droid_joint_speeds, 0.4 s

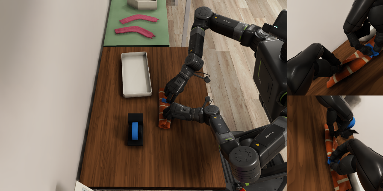R joints 102 43 -104 119 44 -45 43, 510 -60 25, 28 0 -96, 62 76 18, 2, tips 15 38 124, 24 55 125, 6 56 125, -10 41 66, -22 39 59. L joints 94 38 -109 122 -7 -64 101, 547 43 36, 58 -21 -79, -74 27 -61, 0, tips 18 -39 125, 25 -50 126, 8 -48 126, -10 -43 56, -22 -42 51. Torso joints 180. Base. Camera 683 863 1078, -2 -68 -74, -100 5 -1

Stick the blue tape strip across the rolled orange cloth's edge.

[0.01, 0.00, 0.01, 0.01, 0.01, -0.01, 0.00, 0.97, 0.000, 0.000, 0.000, 0.000, 0.000, 0.000, 0.000, 0.000, 0.000, 0.000, 0.000, 0.000, 0.000, 0.000, 0.000, 0.00, 0.00, 0.00, 0.00, 0.00, 0.00, 0.00, 1.00, 0.000, 0.000, 0.000, 0.000, 0.000, 0.000, 0.000, 0.000, 0.000, 0.000, 0.000, 0.000, 0.000, 0.000, 0.000, 0.000, 0.000, 0.000, 0.000]
